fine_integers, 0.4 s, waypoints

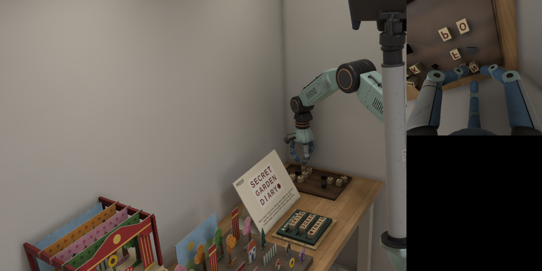R 616 18 64, -1 1 -100, 94 -35 -1, 28, tips 0 -22 146, 19 10 146, -19 11 146. Base. Camera -822 1017 943, 86 -33 -39, -40 -91 -10
61584,1762,6412,-25782,-17803,30,2766,0,-2182,14639,1895,1049,14613,-1900,1109,14614,0,0,0

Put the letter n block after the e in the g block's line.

62084,1638,6339,-25992,-17530,2,2813,0,-2204,14647,1891,1113,14600,-1925,1131,14625,-8,4,0
